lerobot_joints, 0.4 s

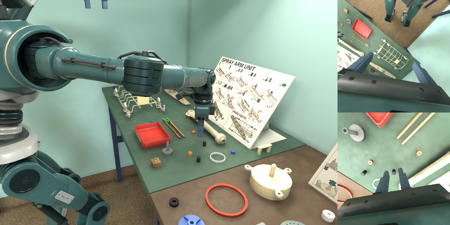R joints 87 77 -101 85 -90 76 -115, 432 -503 60, 0 0 -100, 84 55 0, 26. L joints 141 3 -93 66 -42 110 -109, 351 -27 493, 0 2 -100, -1 100 2, 110. Torso joints 391. Base. Camera -179 -884 466, 68 60 -42, 66 -75 0
{"right_j1.pos": 87.2, "right_j2.pos": 76.7, "right_j3.pos": -100.8, "right_j4.pos": 85.1, "right_j5.pos": -89.5, "right_j6.pos": 76.4, "right_j7.pos": -114.6, "right_grip.pos": 23, "left_j1.pos": 141.2, "left_j2.pos": 3.4, "left_j3.pos": -92.7, "left_j4.pos": 66.2, "left_j5.pos": -41.8, "left_j6.pos": 110.2, "left_j7.pos": -109.1, "left_grip.pos": 100, "t1.pos": 391.1, "forward.pos": 0.0, "left.pos": 0.0, "turn_left.pos": 0.0}

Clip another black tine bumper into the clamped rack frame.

{"right_j1.pos": 85.4, "right_j2.pos": 76.2, "right_j3.pos": -100.8, "right_j4.pos": 80.3, "right_j5.pos": -88.8, "right_j6.pos": 74.4, "right_j7.pos": -118.9, "right_grip.pos": 23, "left_j1.pos": 141.2, "left_j2.pos": 3.4, "left_j3.pos": -92.7, "left_j4.pos": 66.2, "left_j5.pos": -41.8, "left_j6.pos": 110.3, "left_j7.pos": -109.1, "left_grip.pos": 100, "t1.pos": 391.1, "forward.pos": 0.1, "left.pos": 0.0, "turn_left.pos": 0.0}
